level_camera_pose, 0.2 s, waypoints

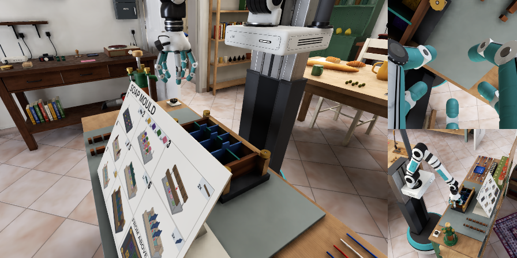R -63 204 702, 0 100 0, -22 0 98, 70, tips 0 -43 147, 41 -13 147, 25 35 147, -25 35 146, -41 -13 147. Base. Camera 441, 0 52 86, 100 0 0
R484551426500600500478500598070t500500500i500500500m500500500r500500500l500500500 B500500500

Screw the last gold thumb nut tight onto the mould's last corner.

done
